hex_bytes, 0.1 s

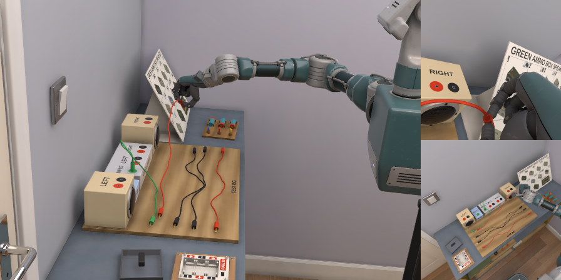R -58 601 1747, -27 95 14, -72 -29 62, 2, tips 18 33 107, 20 55 109, 6 45 63, -10 43 55, -22 42 50. Base. Camera 776, 2 38 92, 100 -6 0

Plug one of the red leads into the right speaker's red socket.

88284A7E28068968B7FFF800800800800800800800800800800800800800800800800800800
